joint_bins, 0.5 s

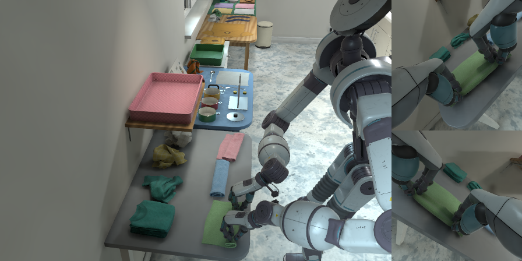R joints 44 8 -84 107 -11 -96 80, 436 216 772, 10 -2 -100, 99 4 10, 0, tips 22 45 154, 30 66 156, 6 65 155. L joints 1 75 -31 121 12 -29 53, 454 374 771, 10 -1 -99, -95 30 -10, 0, tips 22 -44 154, 30 -65 155, 6 -64 154. Torso joints 535. Base. Camera 456 1285 1892, 13 -82 -56, -99 -15 -1

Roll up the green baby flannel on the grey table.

132 126 164 121 196 126 106 1 128 128 128 128 128 128 128 128 128 198 118 95 116 241 64 48 0 128 128 128 128 128 128 128 128 128 128 128 128 128
